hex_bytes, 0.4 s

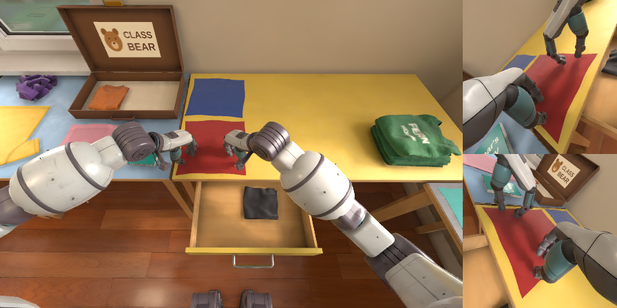R 16 643 391, -1 100 1, -57 -2 82, 28, tips 21 33 153, 30 82 155, 5 82 155. L -175 641 389, 2 100 2, -57 2 -82, 28, tips 21 -34 153, 30 -82 155, 6 -83 154. Base. Head 0 58. Camera 1410, 0 85 53, 100 0 0

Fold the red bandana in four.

8007FE85D800800800C3E80080080080080080080080080080080285E800800800C44800800800800800800800800800800800800800800
